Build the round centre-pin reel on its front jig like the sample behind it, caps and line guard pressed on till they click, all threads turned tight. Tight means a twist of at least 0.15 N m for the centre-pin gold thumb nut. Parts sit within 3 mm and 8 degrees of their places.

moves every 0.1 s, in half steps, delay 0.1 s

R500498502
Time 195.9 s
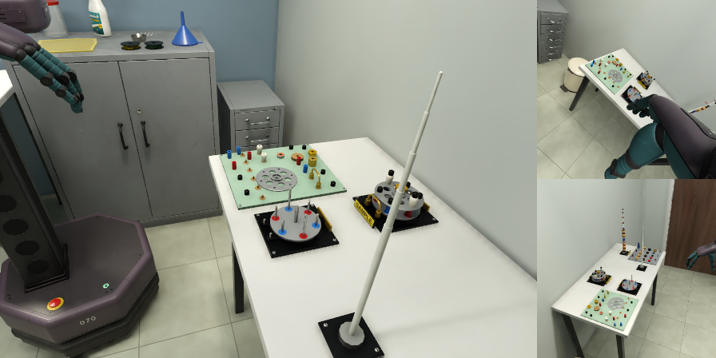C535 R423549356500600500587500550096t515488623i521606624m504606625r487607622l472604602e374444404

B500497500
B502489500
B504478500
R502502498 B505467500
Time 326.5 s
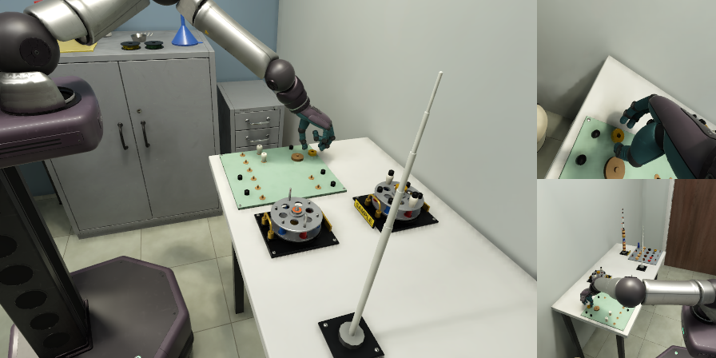C535 R542616458500600500599500512033t515523624i524570626m506571625r490540566l479539559e442518472

hold
hold
Rt500505500i500494500m500495500
hold
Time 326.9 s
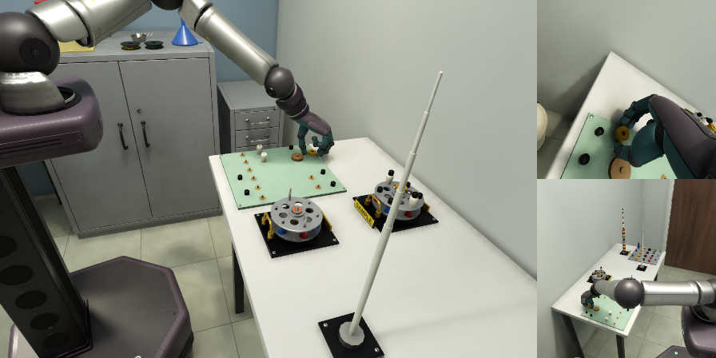C535 R542620458500600500599500512033t515523624i524570626m506571625r490540566l479539559e443520472

Ri500494500m500495500
Rt500504500i500494500m500495500
Rt500504500i500498500m500495500
Rt500499500m500495500
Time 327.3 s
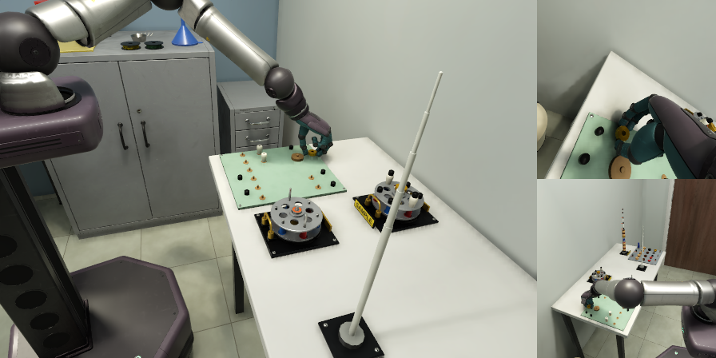C535 R542620458500600500599500511023t515527624i524565626m506565625r490540566l479539559e444520472

Rt500502499i499496499m500499499
Rt500507498i499494498m500498498r500500499l500501499
R500496498t500509498i499495499m500499499r500500497l500500498
R498476496l501500497
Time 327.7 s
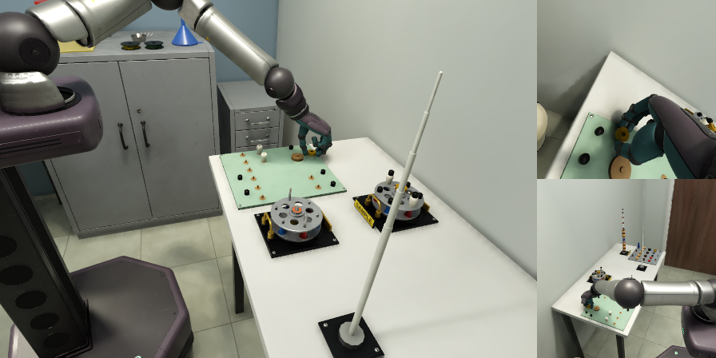C535 R542620458500600500599500511021t515527624i524562626m506562625r490540565l479539559e444520472

R497454490502498500500r500500497l501500497
R491428465502494500500t501507499m500498499r500500497
R486416434500488500500m500497499r500500497l500501498e498436476
R479418400500486500500i499495498e507434464
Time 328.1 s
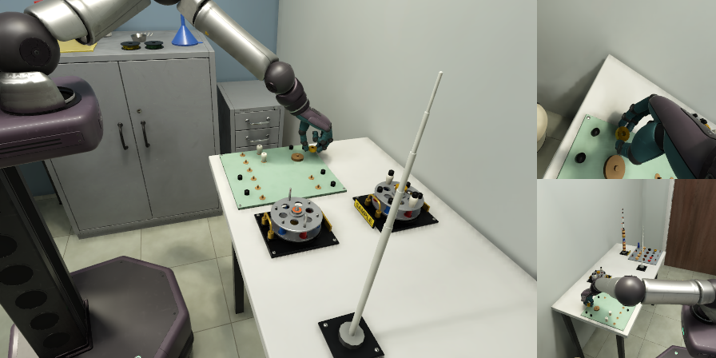C535 R541615456500600500599500512020t515528624i524563626m506563625r490540562l479539556e443516471

R473430377500484500500r500501498l500501498e518442457
R470446363500484500500t502508498
R468458357500484500500r499501498
R467470355500484500500l500501499
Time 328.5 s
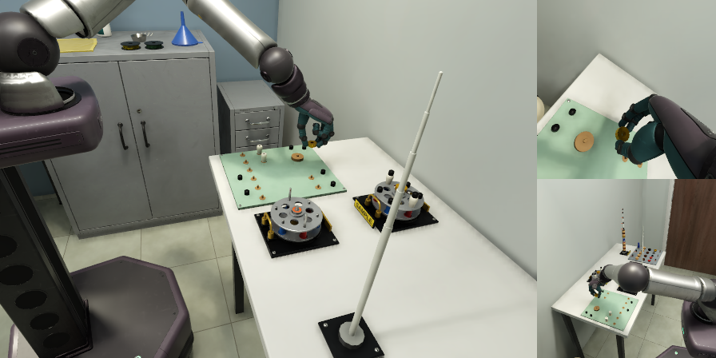C535 R538603440500600500598500520020t515528625i524562625m506562625r490541559l479540553e444506466

R467478353500484500500t501508498i499494499r499501498e550480434
R465482350502484500500l500501499e556488431
R465488350500484502500r500501499
R465492348500484500500t500509498
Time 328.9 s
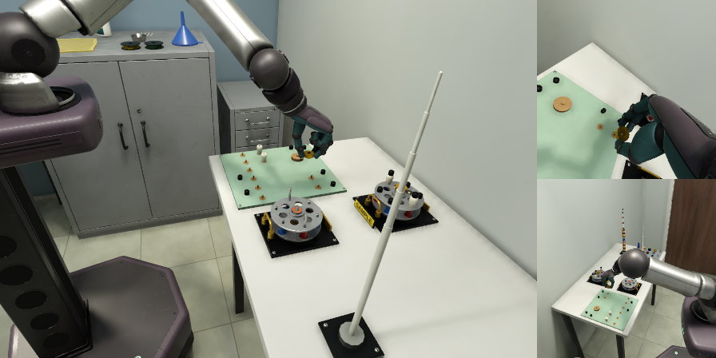C535 R533600417500600500596500529020t515528624i524563626m506563625r490542557l478541552e451502456

R465498350500484500500m500497499
R465506352500482500500r500501499l500500499e565516405
R466514360502482500500t501509498e563524405
R474524389500484500500
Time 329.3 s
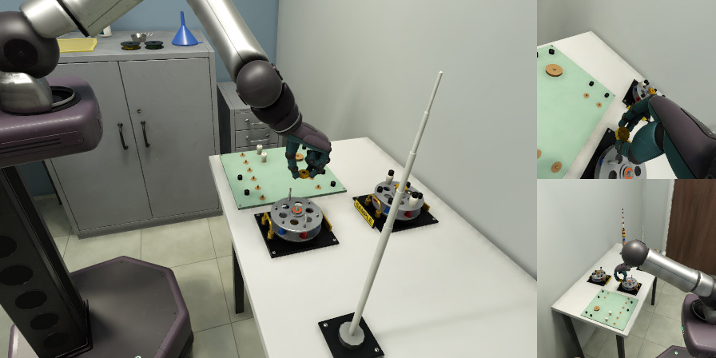C535 R528599394500600500593500537020t515528624i524563626m506563625r490543557l478542552e461502443

R483532424500488500500
R489526461500492500500
hold
hold
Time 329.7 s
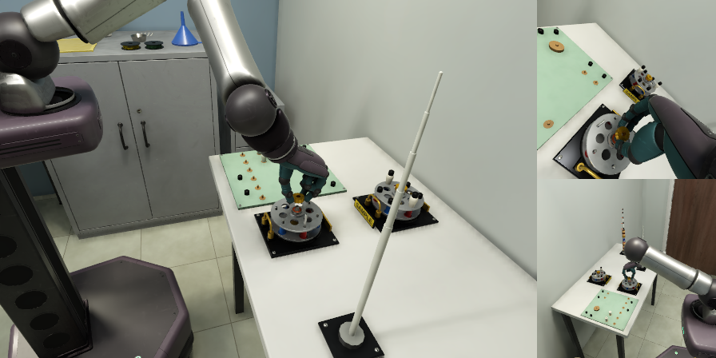C535 R525603380500600500590500543020t515528624i524563626m506563625r490543556l478542551e468506432

hold
hold
R498500500
hold
R498500502
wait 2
R498500500
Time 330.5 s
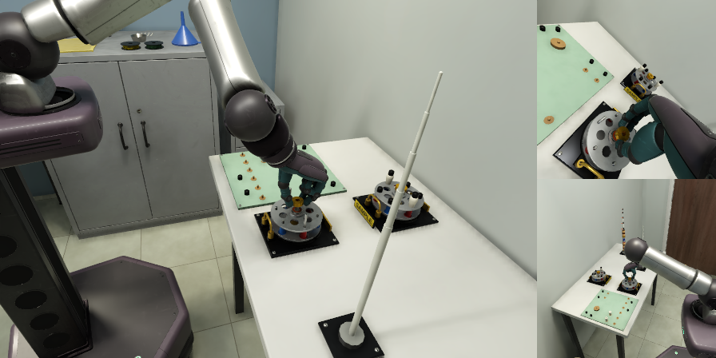C535 R524604379500600500590500545020t515528624i524563626m506563625r490543556l478542551e469507431

R500502500
R500506500
R500510500
R498512500
R498512500
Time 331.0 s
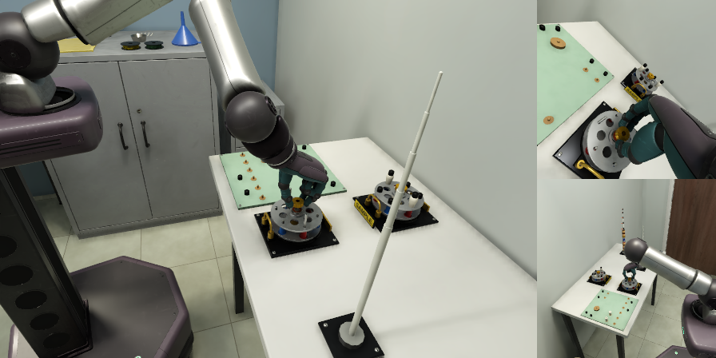C535 R525605379500600500590500545020t515528624i524563626m506563625r490543556l478542551e469508431

R498508500
hold
hold
R498502500t502507499i500495499m500497499
Rt501502500i500498500m500499500
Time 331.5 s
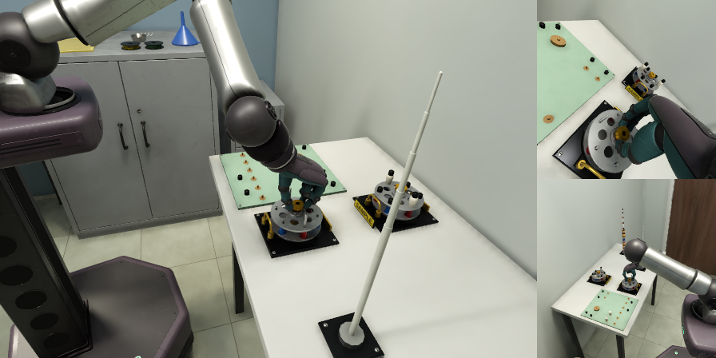C535 R525606379500600500590500545019t515528624i524563626m506563625r490543556l478542551e470508431

Rt500499500i500501500m500501500
Rt500497500i499504500m500503500
Rt500497500m500504500
R498500500
Rt500500499i500503500r500499502l500499501
Rt500501500i500502499r500500504l501497503
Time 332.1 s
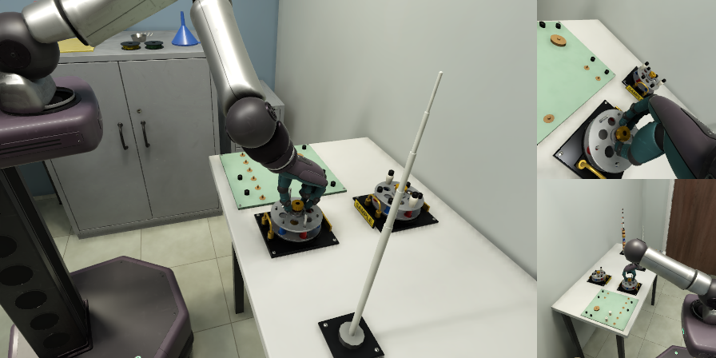C535 R525607379500600500590500545027t515525625i523566626m506567625r490543556l478542551e470509431

R502498500i500501499r500499504l500499504
R518500500l501499503
R532502505r500497504
R511502529r500498504l500501503e494504522
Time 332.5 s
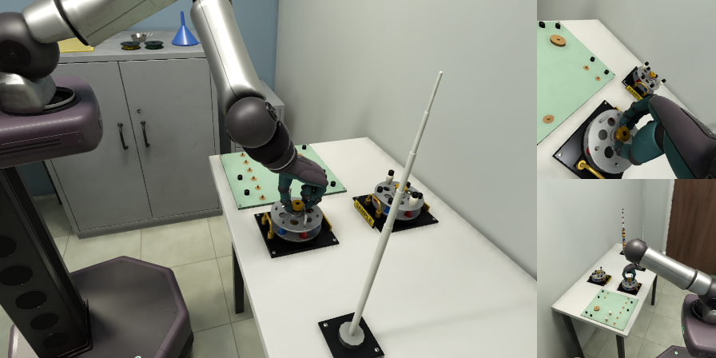C535 R525607380500600500590500544027t515525625i523568625m506567625r490542560l478540555e470509431

R481500553t500504499l500501503e480490542
R452500544t500509499r500500502e476482542
R440500515t503511498e484482521
R457500460t502506499r500500501l500499501e506498480
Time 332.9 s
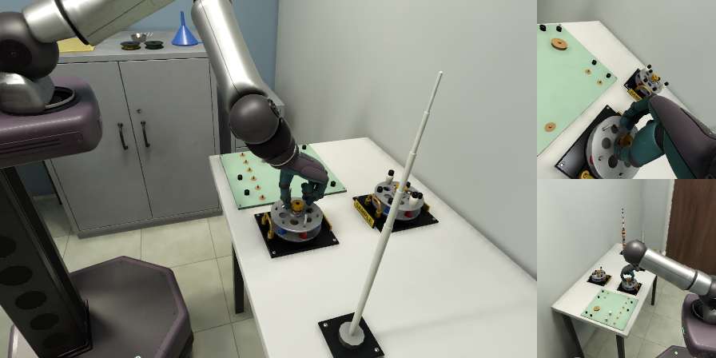C535 R526607383500600500590500544033t513520625i523568625m506567625r490540564l478540558e468508434

R489500425t501500500i500499500r500500501l501499501e525514448
R529500420e531524441
R554500431e531530447
R554502477m499489497
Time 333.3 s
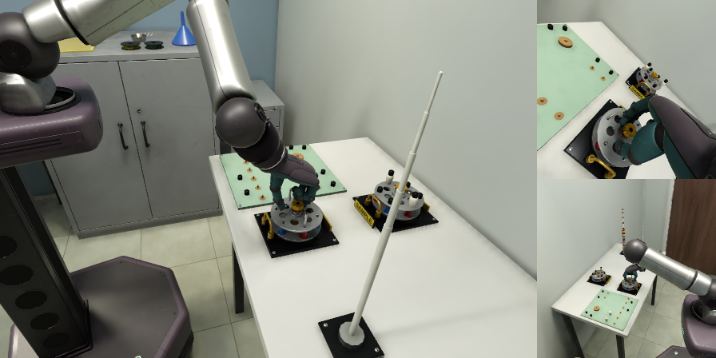C535 R522607379500600501589499545031t515527624i524570626m507576627r490540566l479539559e470509430

R540500528i498493499m500497499
R506500573
R468498586m500501500l500500501e466476567
R443498559
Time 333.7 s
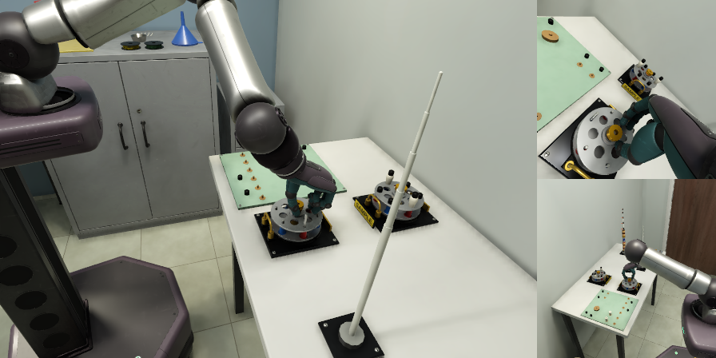C535 R528608378500600500590500544027t513525624i523567625m506566625r490540566l479539559e471511429

R436498525t508507500i501501500
R459498464t504506499
R491500425t501501500
R529500418e534530439
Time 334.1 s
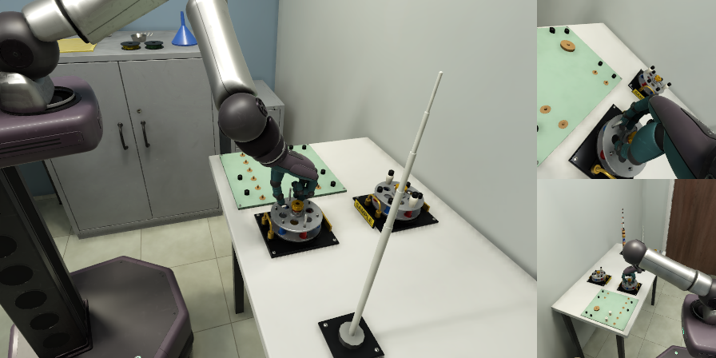C535 R520608384500600500589500545026t516527624i524567625m506567625r490540566l479539560e468507435

R554502431t499499500
R554502479m498490498
R540500530i498493499m499497500
R504498573m500500501
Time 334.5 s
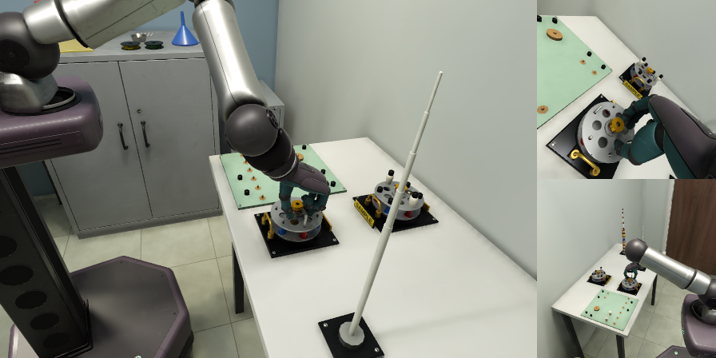C535 R526608374500600500589500545027t515526624i525569626m506567625r490540566l479539560e472511427

R469498584m501501500e466476565
R443498557e469474554
R436498523t509507500e481482529
R459498464t505506500e505498484
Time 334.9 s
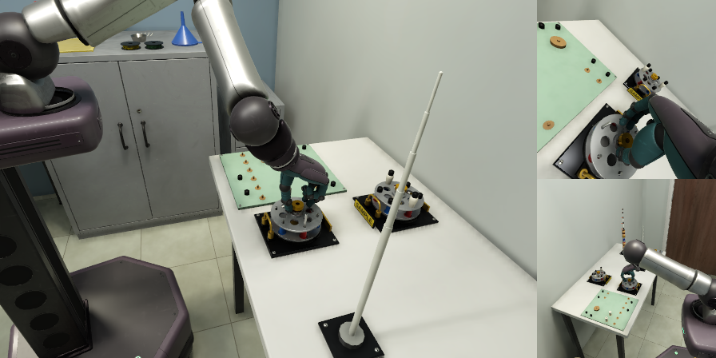C535 R525608384500600500590500544031t512522625i524567625m507567625r490540566l479539560e468509434

R491500425t501502500e524514450
R529500418t499500500i500501500e534526439
R554502431
R554502477m498490498
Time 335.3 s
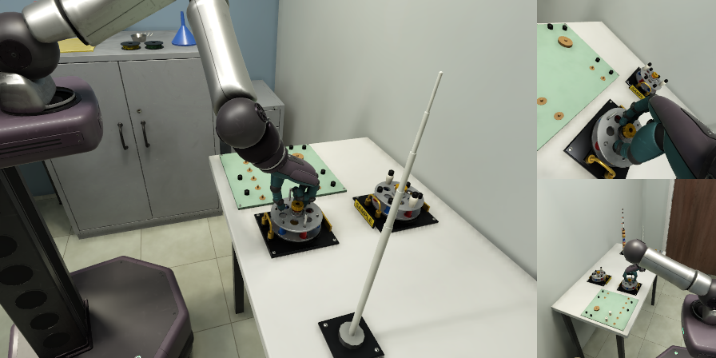C535 R522607379500600501589499545031t516527624i525570626m508575627r490540566l479539560e470509430

R540502530i498493499m499497499
R504498573
R468498586i500499500m500501500e466476567
R441498559e469476554
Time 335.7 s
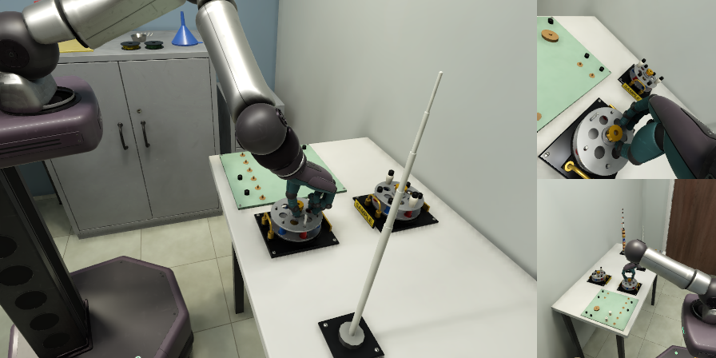C535 R528608377500600501590500545026t515526624i523567625m506566625r490540566l479539560e471511429

R436498525t509507500e482484527
R459498464t505506499e506498482
R491498425t501502500e524514450
R529500418
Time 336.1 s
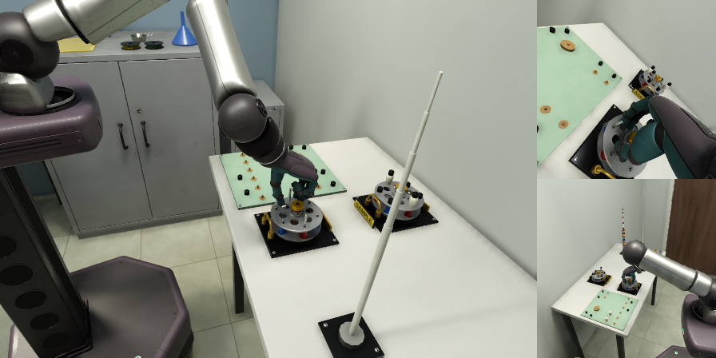C535 R520608384500600500589500545026t516526624i524567625m506567625r490540566l479539560e468508435

R554502431t499499500
R554502477m499490498
R540500528i498493499m500497500
R504498573e479492552
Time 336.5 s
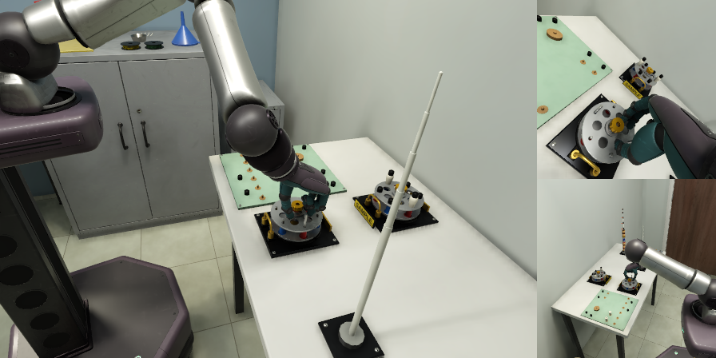C535 R526608374500600500589500545027t515526624i524569626m506567625r490540566l479539560e472511427

R469498584i500499500m500501500
R441498559i500501500
R436500523t509508500
R459498464
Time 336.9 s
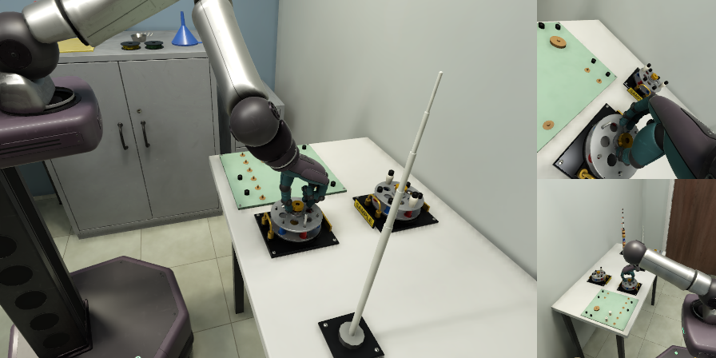C535 R525608384500600500590500545031t512521625i523567625m506567625r490540566l479539560e469509434

R491500425t501502500e524516450
R529500418t499500500e534530439
R554500431t499499500m499494499
R554502477m499490498
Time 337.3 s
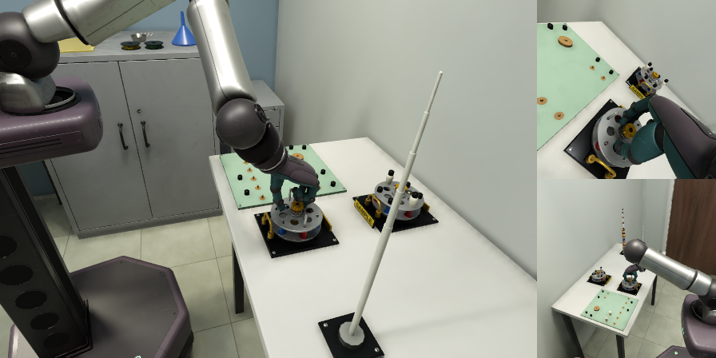C535 R522608379500600501589499545031t516527624i524570626m507575627r490540566l479539560e470509430

R540500530i499493499m500497499
R504500573e479490552
R469498584i500499500m500501500e466476569
R443498559e469476554
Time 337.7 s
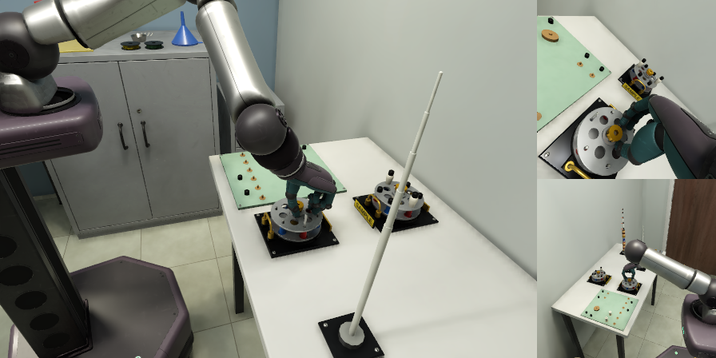C535 R528608378500600500590500544027t512525625i524567625m506566625r490540566l479539560e471511429

R436498523t509507500e482480525
R459498464t505506499e506496482
R491498425t501502500e524512450
R529500418t499500500e531524441
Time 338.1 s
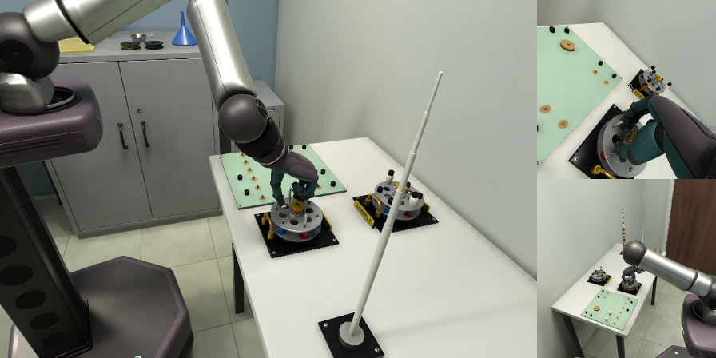C535 R520608384500600500590500545026t516526624i524567625m506567625r490540566l479539560e468508435

R554502431e529528446
R554502477m499490498e516524479
R540502530i498493499m500497500
R504498573
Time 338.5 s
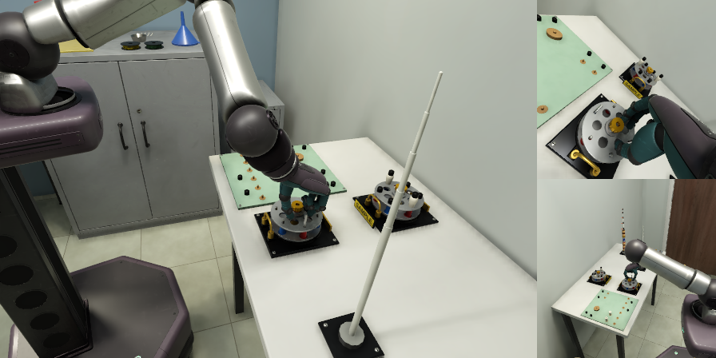C535 R526608374500600500589500545027t515527624i524569626m506567625r490540566l479539560e472512427

R468498586i500500499m500501500
R441498559i500501500
R436498523t509507500e482482527
R459498464t505507499
